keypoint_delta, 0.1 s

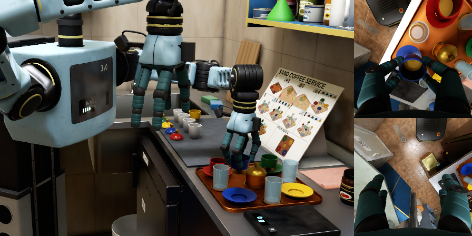R -19 191 730, 0 100 0, 37 0 93, 112, tips 19 -66 131, 19 66 131, -19 66 131, -19 -66 131. L 181 409 1092, -1 100 1, 66 -1 75, 34, tips 19 24 131, 19 -26 131, -19 -25 131, -19 24 131. Base. Camera 526, 1 27 96, 100 -3 0

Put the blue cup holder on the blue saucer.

R500500500t500500500i500500500m500500500r500500500 L500537479493499485511499508t500491498i500514496m500514496r500487496 B500500500
